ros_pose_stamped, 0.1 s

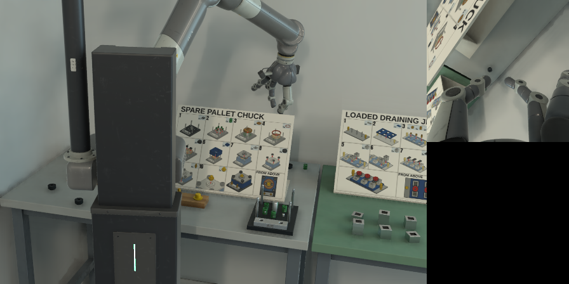R 528 -411 1019, 22 7 -97, 86 46 22, 28, tips 0 -26 176, 30 125 157, 0 24 178, -30 125 157. Base. Camera -1437 -229 1575, 94 2 -34, 3 -100 3
pose: {position: {x: 0.5280, y: -0.4107, z: 1.0193}, orientation: {x: 0.512, y: 0.851, z: 0.086, w: 0.076}}
gripper: {position: 0.0276}
thumb: {thumb_x: 0.0000, thumb_y: -0.0265, thumb_z: 0.1757}
index: {index_x: 0.0303, index_y: 0.1248, index_z: 0.1570}
middle: {middle_x: 0.0000, middle_y: 0.0244, middle_z: 0.1780}
ring: {ring_x: -0.0303, ring_y: 0.1246, ring_z: 0.1567}
base: {forward: 0.0000, left: 0.0000, turn_left: 0.000}

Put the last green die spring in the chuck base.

pose: {position: {x: 0.5501, y: -0.4424, z: 0.9850}, orientation: {x: 0.396, y: 0.911, z: 0.064, w: 0.101}}
gripper: {position: 0.0275}
thumb: {thumb_x: 0.0000, thumb_y: -0.0264, thumb_z: 0.1754}
index: {index_x: 0.0303, index_y: 0.1244, index_z: 0.1573}
middle: {middle_x: 0.0000, middle_y: 0.0245, middle_z: 0.1779}
ring: {ring_x: -0.0303, ring_y: 0.1247, ring_z: 0.1567}
base: {forward: 0.0002, left: 0.0000, turn_left: 0.000}
